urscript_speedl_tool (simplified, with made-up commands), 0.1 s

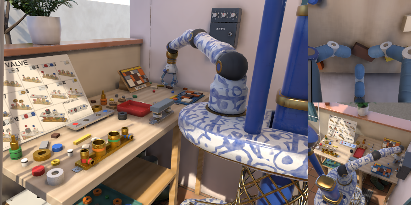R 117 390 1497, -1 100 4, -52 -4 86, 32, tips 0 -24 132, 21 12 132, -21 12 132. Base. Camera 1193, 1 32 95, 100 -3 0

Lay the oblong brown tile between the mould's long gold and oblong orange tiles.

speedl(in_tool([-0.002, -0.003, 0.046, 0.00, 0.00, 0.00]), a=5)
rq_move(196)
set_thumb([0.000, 0.000, 0.000])
set_index([0.000, 0.000, 0.000])
set_middle([0.000, 0.000, 0.000])
set_base([0.000, 0.000, 0.00])
